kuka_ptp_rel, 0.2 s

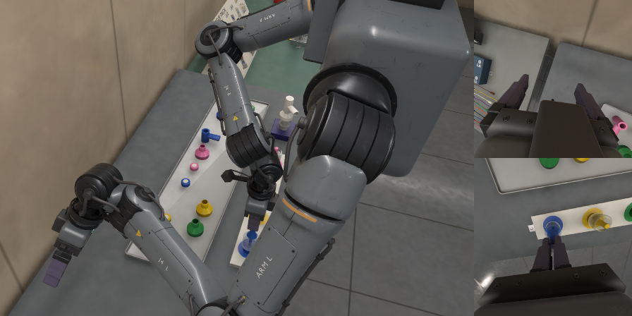R joints 64 -1 -121 113 -72 -36 25, 155 1 130, 0 0 -100, 1 -100 0, 11. L joints 12 29 -34 106 32 -95 8, 502 299 221, 33 35 -88, 16 -94 -31, 94. Torso joints 652. Base. Camera 100 701 1010, 12 -72 -68, -96 -25 9

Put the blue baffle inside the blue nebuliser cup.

R: PTP_REL {A1 0.00, A2 -0.16, A3 0.03, A4 -0.07, A5 -0.26, A6 -0.02, A7 0.36}
R: GRIP(0.0)
